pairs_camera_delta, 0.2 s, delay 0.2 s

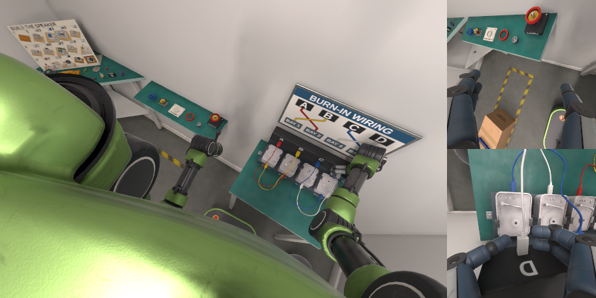R 551 140 865, -26 38 89, -88 -48 -4, 30, tips 0 -24 129, 12 23 131, -12 23 131. L -81 -26 915, -28 -19 94, 85 41 34, 126, tips 0 75 145, 12 -74 147, -12 -74 147. Base. Camera 998, 0 -43 -91

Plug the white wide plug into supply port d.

R: position x=-7 y=+2 z=-29 rotation rx=+2.3 ry=+2.6 rz=-0.4 grip=-1 thumb thumb_x=+0 thumb_y=+0 thumb_z=+0 index index_x=+0 index_y=+1 index_z=+0 middle middle_x=+0 middle_y=+0 middle_z=+0 | L: position x=+0 y=+0 z=+0 index index_x=+0 index_y=+0 index_z=+0 middle middle_x=+0 middle_y=+0 middle_z=+0 | base forward=+0 left=+0 turn_left=+0.0
